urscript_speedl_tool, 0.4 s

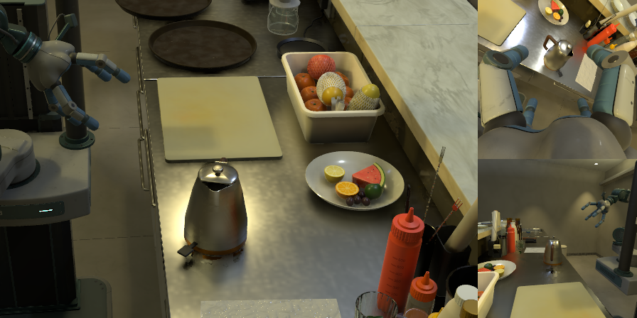R -246 823 1421, 75 66 8, -3 15 -99, 138, tips 0 -78 157, 79 0 157, 0 79 157, -79 0 157. Camera 1169, 3 56 83, 100 -5 0

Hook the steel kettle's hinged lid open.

speedl(in_tool([0.058, 0.024, 0.074, -0.07, -0.02, -0.69]), a=5)
rq_move(95)
set_thumb([0.000, 0.037, 0.001])
set_index([-0.036, 0.000, 0.001])
set_middle([0.000, -0.036, 0.001])
set_ring([0.036, 0.000, 0.001])
